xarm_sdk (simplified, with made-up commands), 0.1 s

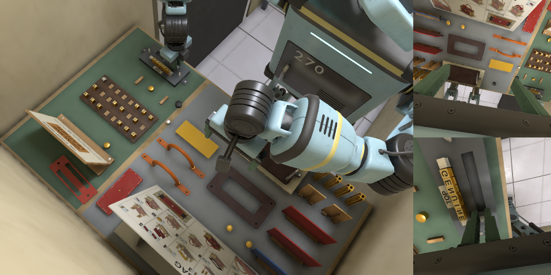R 192 -443 37, 1 1 -100, -100 2 -1, 10. L 459 -60 398, 0 0 -100, 0 -100 0, 110. Base. Camera 729 6 1115, -33 -16 -93, -62 78 9
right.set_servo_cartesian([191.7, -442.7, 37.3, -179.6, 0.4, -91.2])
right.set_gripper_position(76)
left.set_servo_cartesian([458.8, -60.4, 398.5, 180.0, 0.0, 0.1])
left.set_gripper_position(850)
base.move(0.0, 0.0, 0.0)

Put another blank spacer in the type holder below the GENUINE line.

right.set_servo_cartesian([191.7, -442.7, 37.4, -179.7, 0.4, -91.1])
right.set_gripper_position(168)
left.set_servo_cartesian([458.9, -60.4, 398.7, 180.0, 0.0, 0.1])
base.move(-0.2, -0.2, 0.0)
